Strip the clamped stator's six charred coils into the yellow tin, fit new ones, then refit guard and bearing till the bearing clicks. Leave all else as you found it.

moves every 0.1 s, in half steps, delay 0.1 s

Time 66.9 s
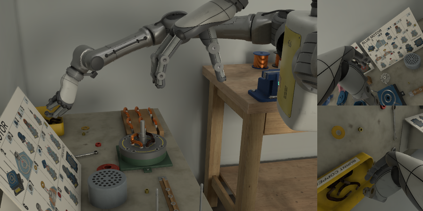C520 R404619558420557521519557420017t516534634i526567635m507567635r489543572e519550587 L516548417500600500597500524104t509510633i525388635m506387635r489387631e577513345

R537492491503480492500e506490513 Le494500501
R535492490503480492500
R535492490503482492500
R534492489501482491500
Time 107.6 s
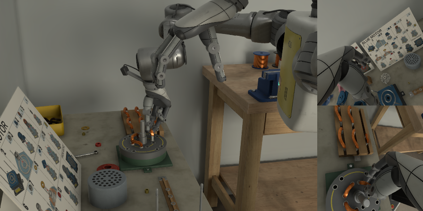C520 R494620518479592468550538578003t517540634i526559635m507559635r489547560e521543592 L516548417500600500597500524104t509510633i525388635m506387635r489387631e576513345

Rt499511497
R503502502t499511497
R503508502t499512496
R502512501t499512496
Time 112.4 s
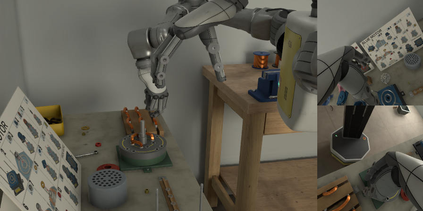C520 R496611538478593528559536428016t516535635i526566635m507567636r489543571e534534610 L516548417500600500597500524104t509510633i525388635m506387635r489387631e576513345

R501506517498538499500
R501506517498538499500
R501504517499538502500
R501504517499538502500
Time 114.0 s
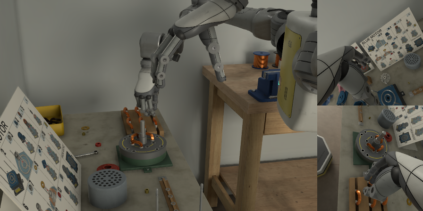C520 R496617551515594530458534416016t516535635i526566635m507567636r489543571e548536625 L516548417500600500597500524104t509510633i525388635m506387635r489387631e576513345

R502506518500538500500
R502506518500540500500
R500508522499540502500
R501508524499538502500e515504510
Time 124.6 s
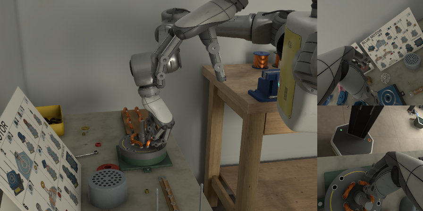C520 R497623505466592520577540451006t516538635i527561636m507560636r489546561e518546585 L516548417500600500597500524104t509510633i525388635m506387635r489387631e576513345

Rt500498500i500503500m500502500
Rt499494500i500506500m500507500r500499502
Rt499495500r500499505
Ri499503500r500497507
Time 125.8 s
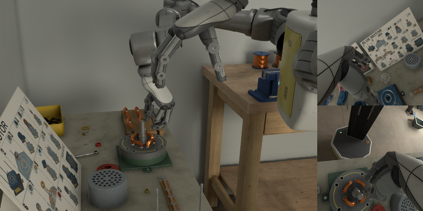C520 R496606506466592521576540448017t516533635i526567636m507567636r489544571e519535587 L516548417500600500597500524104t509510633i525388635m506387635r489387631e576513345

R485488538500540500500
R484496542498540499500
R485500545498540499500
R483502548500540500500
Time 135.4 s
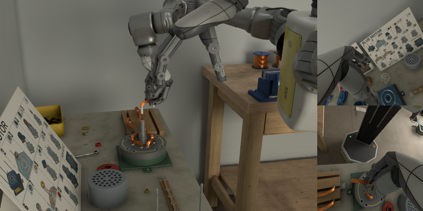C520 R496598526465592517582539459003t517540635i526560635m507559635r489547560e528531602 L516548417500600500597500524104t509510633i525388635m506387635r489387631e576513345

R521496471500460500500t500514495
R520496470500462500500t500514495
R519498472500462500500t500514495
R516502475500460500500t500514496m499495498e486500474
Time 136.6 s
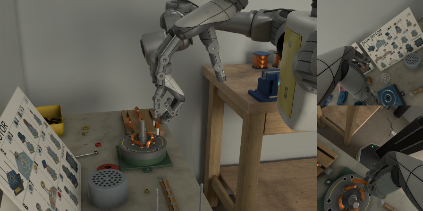C520 R503610513461592491590540518003t517540634i526560635m506560636r489547560e521540591 L515548417500600500597500524104t509510633i525388635m506387635r489387631e576513345

R503520502t500513496
Rt500514495
Rt500514495
Rt500514495
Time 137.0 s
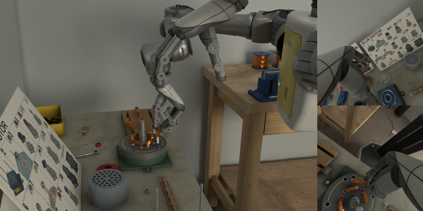C520 R503615513461592491590540517003t517540634i526560635m506560636r489547560e521544591 L516548417500600500597500524104t509510633i525388635m506387635r489387631e576513345

R503500502t500513495
R508504503501498503500t500513495
R514506504501496503500t500513495
R518506505501496503500t500513496
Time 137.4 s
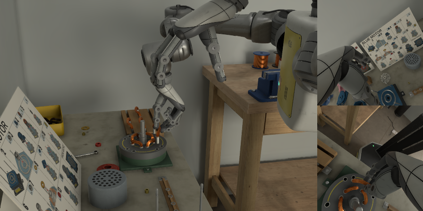C520 R503616513460591491590541518003t517540634i526560635m506560636r489547560e521544591 L516548417500600500597500524104t509510633i525388635m506387635r489387631e576513345

R516508505501498503500t500513496
R511510505t500513496
R505510503t499514496e498504499
R502508501t499514495e497502498
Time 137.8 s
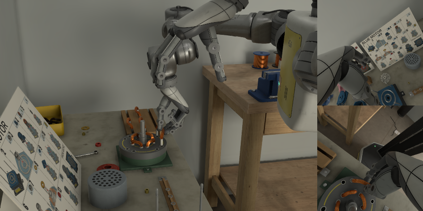C520 R506618514459591491589542520003t517540634i526560635m506560636r489547560e521546592 L516548417500600500597500524104t509510633i525388635m506387635r489387631e576513345

R502506501t499514495e498502499
R503504502t499513495
Rt499513496
Rt499513496
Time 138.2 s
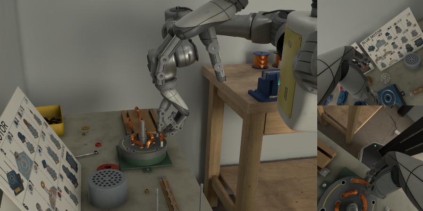C520 R506620514459591491589542520003t517540634i526560635m506560636r489547560e521546592 L516548417500600500597500524104t509510633i525388635m506387635r489387631e576513345

R502498501t499513496
Rt499514495
R502506501t499514495
R502512501t499514495
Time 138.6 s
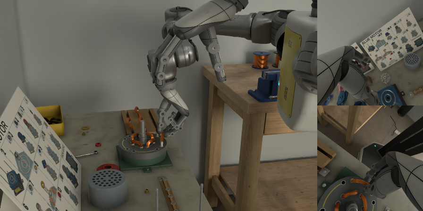C520 R506620514459591491589542520003t517540634i526560635m506560636r489547560e521546592 L516548417500600500597500524104t509510633i525388635m506387635r489387631e576513345

R503514502t499513495
R502510501t499510497i499495498m500496498
R502508501t500503499i500498499m500499499
Rt500499500i500501500m500501500
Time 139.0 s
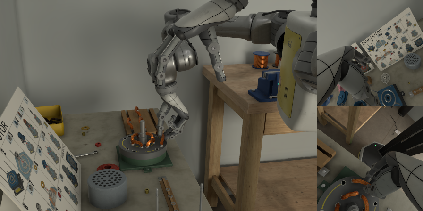C520 R505623514459591491589542520004t517540634i526560635m506560636r489547560e521548592 L516548417500600500597500524104t509510633i525388635m506387635r489387631e576513345

hold
Ri500501500m500501500
Rt500499500i500501500m500501500
Rt500497500i500503500m500503500
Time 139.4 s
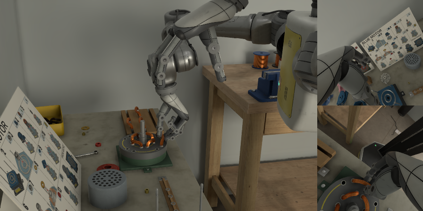C520 R506623514459591491589542520007t516538634i526562635m506561636r489547560e521548592 L516548417500600500597500524104t509510633i525388635m506387635r489387631e576513345

Rt499494500i500506500m500507500r500499503
Rt499496500m500506500r500497506
Rr500497507
Ri499501500r500498507
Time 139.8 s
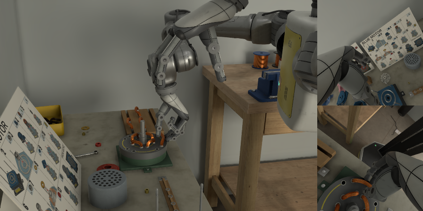C520 R506623514459591491589542520018t516533635i526567635m506568636r489545565e521548592 L516548417500600500597500524104t509510633i525388635m506387635r489387631e576513345

R503484502
R503462502r500500503
R501450503499506502500
R499452504500514500500t500501500m500499500r500500501
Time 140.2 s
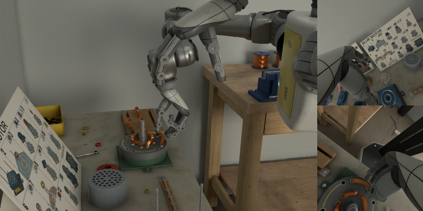C520 R506618514459591491589542519019t516533635i525568635m506568636r489543571e521546592 L515548417500600500597500524104t509510633i525388635m506387635r489387631e576513345

R496462507500524500500i500499500
R495478508501534498500
R493488510498538499500
R492492512498540499500
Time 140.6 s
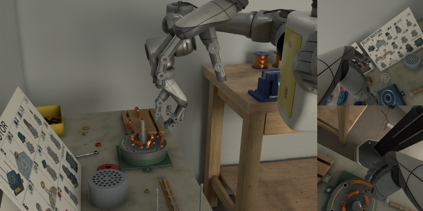C520 R504612515458591499591542502017t516534635i525567635m506567636r489543571e522541594 L516548417500600500597500524104t509510633i525388635m506387635r489387631e576513345

R491496513500540500500
R488500514500538500500e504496508
R487502516500538500500
R485502519498538499500
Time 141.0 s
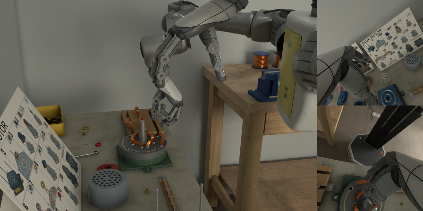C520 R502611518460591511588541476017t516534635i525567635m506567636r489543571e523541596 L516548417500600500597500524104t509510633i525388635m506387635r489387631e576513345

R487502520498538499500
R485502519500540500500
R485504519500540500500
R485504519500538500500
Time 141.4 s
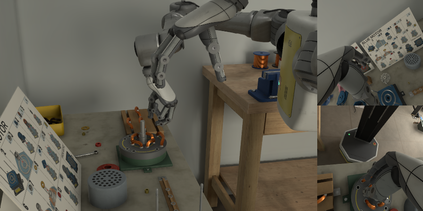C520 R499612522466591522577541452017t516534635i525567635m506567636r489543571e525541600 L516548417500600500597500524104t509510633i525388635m506387635r489387631e576513345

R487504520498538499500
R487504520498538499500
R485502519499538502500
R485502519499538502500e508500513
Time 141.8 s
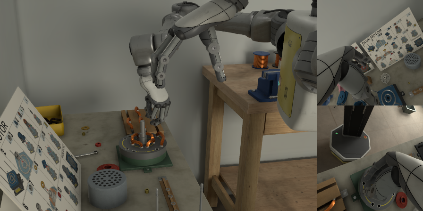C520 R496613527474592530561540432017t516534635i525567635m506567636r489543571e527542603 L516548417500600500597500524104t509510633i525388635m506387635r489387631e576513345

R485504519500540500500e508500513
R485504519498540499500e510498514
R484504521497538501500e510500514
R484502521499538502500e512504518
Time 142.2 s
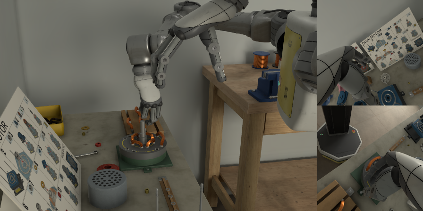C520 R492615531484592536539539417017t516534635i525567635m506567636r489543571e529542606 L516548417500600500597500524104t509510633i525388635m506387635r489387631e576513345

R486502522500538500500e510502514
R486504522500538500500
R484502521499538502500
R484502521499538502500
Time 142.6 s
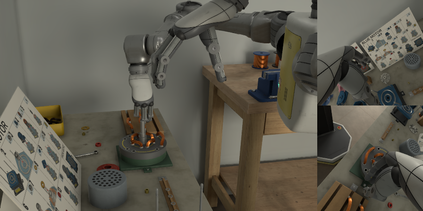C520 R489615535494592539515539409017t516534635i525567635m506567636r489543571e532542609 L516548417500600500597500524104t509510633i525388635m506387635r489387631e576514345

R486504522497540501500
R484502521499540502500
R484502521499538502500
R486504522500538500500
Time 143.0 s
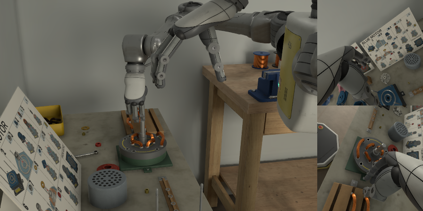C520 R486616539505592538488539409017t516534635i525567635m506567636r489543571e534543612 L516548417500600500597500524104t509510633i525388635m506387635r489387631e576514345

R486504522500538500500
R485504523499538502500
R485504523499538502500
R486504522499538502500
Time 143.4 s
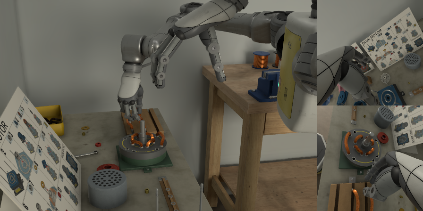C520 R483617543516592535463538415017t516534635i525567635m506567636r489543571e536544615 L516548417500600500597500524104t509510633i525388635m506387635r489387631e576514345

R486502522499538502500
R486502522499540502500e506498506
R485504523499540502500
R485504523499538502500
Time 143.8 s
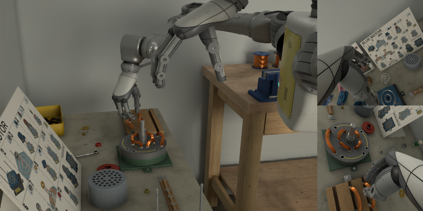C520 R480618547524593529440538429017t516534635i525567635m506567636r489543571e538544617 L516547417500600500597500524104t509510633i525388635m506387635r489387631e576514345

R485506523499538502500
R484502525499538502500
R482504527500538500500
R482506527502538501500
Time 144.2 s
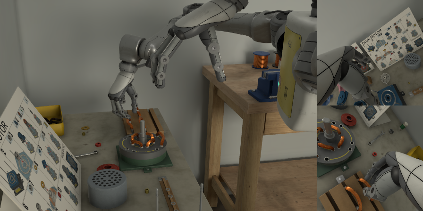C520 R476619552531593520423537448017t516534635i525567635m506567636r489543571e540545618 L516548417500600500597500524104t509510633i525388635m506387635r489387631e576513345

R487508523501540503500
R492506516499538502500
R496506509499534502500
R499508504502528501500
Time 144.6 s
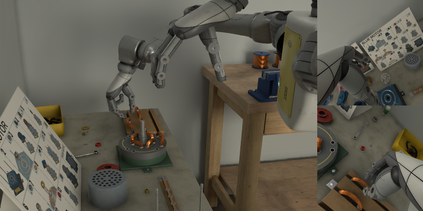C520 R473621556535593510411537472017t516534635i525567635m506567636r489543571e541547619 L516548417500600500597500524104t509510633i525388635m506387635r489387631e576513345

R502508504502520501500
hold
hold
R503500499
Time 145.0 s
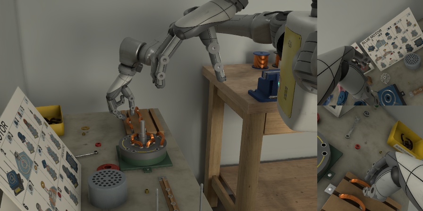C520 R473623556536593507408536483017t516534635i525567635m506567636r489543571e541548620 L516548417500600500597500524104t509510633i525388635m506387635r489387631e576513345

R500510500
R498524499499500502500e493512493
R500528500
R502524501t500502500i500499500m500498500
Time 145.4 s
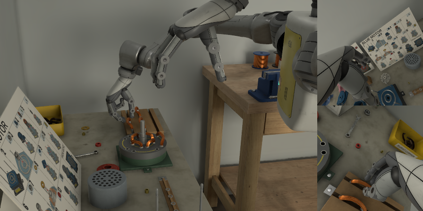C520 R473626556535593507408536483017t516534635i525567635m506567636r489543571e541550619 L516548417500600500597500524104t509510633i525388635m506387635r489387631e576513345

R502514501t501506500i500495500m500494500
R502506501
Rt501505500i500495500m500494500
Rt500501500i500495500m500494500
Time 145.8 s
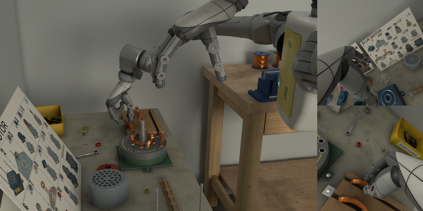C520 R473629556535593506408536483007t517539635i525562635m506562636r489543571e540551619 L516548417500600500597500524104t509510633i525388635m506387635r489387631e576513345

Ri500495500m500499500
Rt501504499i500499500m500498499
Rt501511497i500499499m500497498r500500499
R502496501t502515495i499496498m500494497r500500497
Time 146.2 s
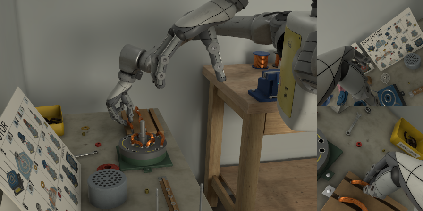C520 R473629556535593506408536483005t516538635i526560636m506560636r489543571e541551619 L516548417500600500597500524104t509510633i525388635m506387635r489387631e576513345

R502488501t502515495i499494497m500493496
R502476501t501514495r500500497
R503466499t501513496r500500497
R503460499t501513496i498494498r500500497
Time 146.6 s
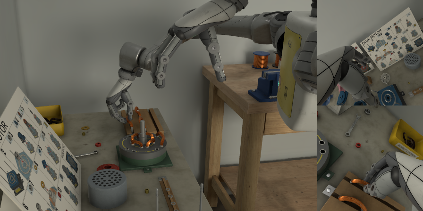C520 R473626556535593507408536483003t517540634i526560635m507560636r489544568e541550619 L516548417500600500597500524104t509510633i525388635m506387635r489387631e576513345

R502462501t501513496r500500497
R502468501t501514495r500501497
R502482501
R502492501t501513496r500501497
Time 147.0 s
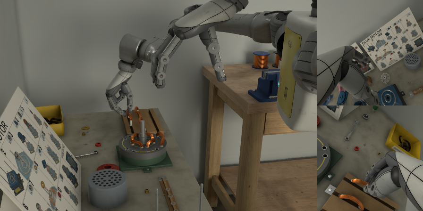C520 R473619556535594506408535483003t517540634i525560635m507559635r489544564e541547620 L516548417500600500597500524104t509510633i525388635m506387635r489387631e576513345

Rt501513496
hold
R502496501t501514496r500501499
R503484499500506500500t501514496
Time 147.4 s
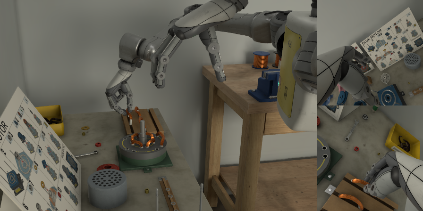C520 R473619556535593506408536483003t517540635i525560635m507559635r489545561e541546620 L516548417500600500597500524104t509510633i525388635m506387635r489387631e576513345

R503472499500516500500t501514495r500502499
R506470494498526499500
R509474487499534497500e493486493
R513474477501538498500e487484487
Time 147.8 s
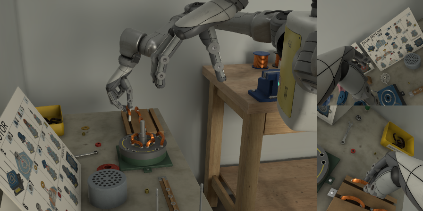C520 R473614555536593501407536495003t517540635i525560635m507559635r489547560e541544620 L516548417500600500597500524104t509510633i525388635m506387635r489387631e576513345

R515474469501538498500e483484482
R518478469498538499500
R517480470498538499500
R517480470499538497500
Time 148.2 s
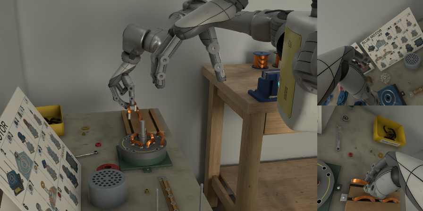C520 R476609548535593490410537522003t517540634i525560635m507559635r489547560e539541617 L516548417500600500597500524104t509510633i525388635m506387635r489387631e576513345

R517482470499538497500
R517482470500538500500
R517480470500538500500
R519480472498538499500
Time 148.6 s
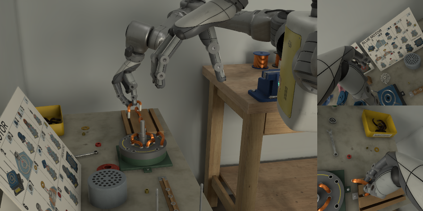C520 R479606541532593480419537546003t517540634i525560635m507559635r489547560e536540614 L515548417500600500597500524104t509510633i525388635m506387635r489387631e576513345

R519482472499538497500
R519482472499538497500
R518482469498538499500e482484473
R517480470500538500500
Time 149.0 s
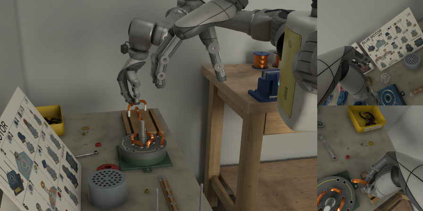C520 R482602535526592471436539566003t517541634i525560635m507559635r489547560e532538610 L516548417500600500597500524104t509510633i525388635m506387635r489387631e576513345

R519480472500538500500
R519484472498538499500t501513496m499494498
R518488473498538499500t501513496
R514496478498538499500t501513496
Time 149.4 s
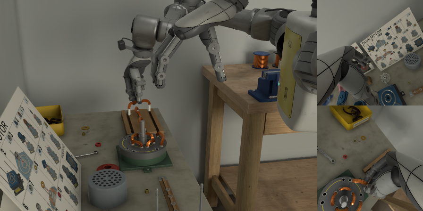C520 R485599528517592465457539581003t517540635i525560635m507560636r489547560e529535605 L516548417500600500597500524104t509510633i525388635m506387635r489387631e576513345

R513504484498536499500t501514495
R512524489498528499500t501514495
R509540494500518500500t501514495
R504556498500510500500t501513495
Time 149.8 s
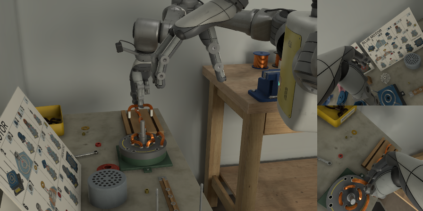C520 R487602524508592461477540589003t517541634i525561635m506559636r489547560e526536601 L516548417500600500597500524104t509510633i525388635m506387635r489387631e576513345

R503562499t501513495
R502554501t501513495
R503538502t501513496
R503520502t501513496
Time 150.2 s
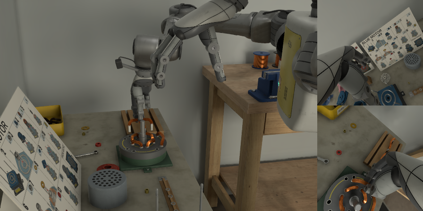C520 R486614524508592461479540589003t517540634i525561635m506559636r489547560e525544600 L515548417500600500597500524104t509510633i525388635m506387635r489387631e576513345

Rt501513496
Rt501513496
Rt501513495
Rt501513495
R500502507t501513495
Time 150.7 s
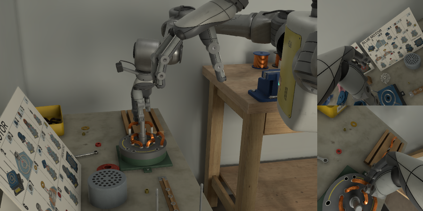C520 R487616524507592461479540589003t517540634i525560635m506559636r489547560e525546600 L516548417500600500597500524104t509510633i525388635m506387635r489387631e576513345

R500506514499500497500t501513496
R498506518t501513496
R499506516t501513496
R501508510t501513496
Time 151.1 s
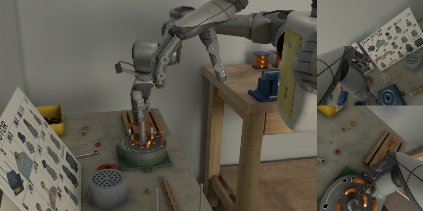C520 R486617526508591460480540589003t517540634i525560635m506559636r489547560e526546601 L516548417500600500597500524104t509510633i525388635m506387635r489387631e576513345

R501508506t501513496
R501508503t501513496
R502508501t501513496
Rt501513495
